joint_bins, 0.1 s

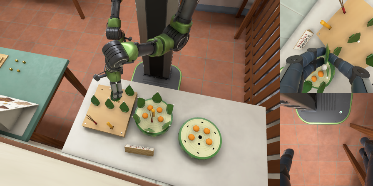R joints -6 -49 110 0 -102 1, 33 -226 742, -1 0 -100, 100 10 -1, 126, tips 0 -75 146, 12 74 147, -12 74 147. L joints -36 14 108 20 -111 79, 500 -64 1009, 48 7 -87, -65 -63 -42, 1, tips 0 10 144, 12 -8 147, -12 -8 146. Torso joints 697. Base. Camera 774 187 1713, -39 -19 -90, -25 96 -9

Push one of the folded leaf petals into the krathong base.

128 128 128 128 128 128 255 128 128 128 128 128 128 128 128 128 138 131 125 125 130 137 0 128 128 128 128 128 128 128 128 128 128 128 128 128
